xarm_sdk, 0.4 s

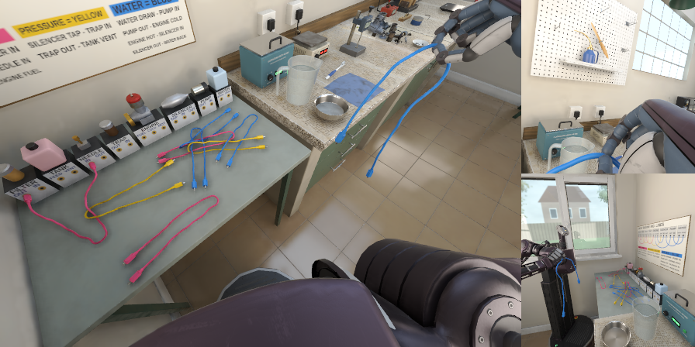R 345 -380 392, 60 36 -71, 78 -46 43, 0, tips 15 32 91, 16 45 92, 5 37 53, -9 37 47, -18 35 43. Base. Head -18 56. Camera 116 -24 529, 53 -17 -83, -31 -95 0
arm.set_servo_cartesian([345.1, -380.3, 392.1, 149.0, -34.0, 78.0])
arm.set_gripper_position(0)
arm.move_thumb(15.2, 32.4, 90.8)
arm.move_index(16.3, 45.4, 92.5)
arm.move_middle(5.1, 37.5, 52.7)
arm.move_ring(-8.8, 36.6, 47.1)
arm.move_little(-18.3, 34.9, 42.8)
base.move(0.0, 0.0, 0.0)
head.move(-17.8, 56.2)

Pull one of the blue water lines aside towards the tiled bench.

arm.set_servo_cartesian([345.6, -381.0, 391.8, 149.1, -34.0, 77.9])
arm.move_thumb(16.0, 43.8, 84.5)
arm.move_index(17.7, 34.3, 85.2)
arm.move_middle(5.1, 37.5, 52.8)
arm.move_ring(-8.9, 36.7, 47.0)
arm.move_little(-18.1, 35.6, 42.3)
base.move(-0.1, 0.0, 0.2)
